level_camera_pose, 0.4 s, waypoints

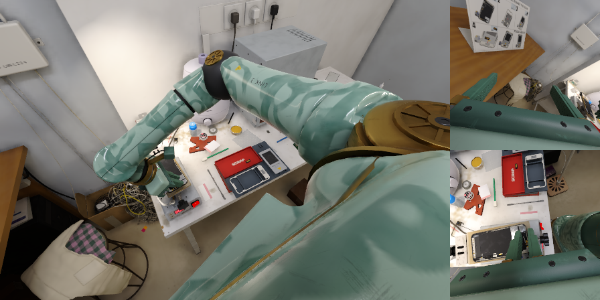R -144 514 292, 41 86 30, 59 0 -81, 13. L -450 409 -277, -62 41 67, 57 -36 74, 110. Base. Head -46 51. Camera 656, 0 78 63, 100 0 0
R464629323541586530559500419013 L387602181438541567557464574110 B500500500 E500500

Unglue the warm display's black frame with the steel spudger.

R464634323541587529558499418013 L388602181438541567557464574110
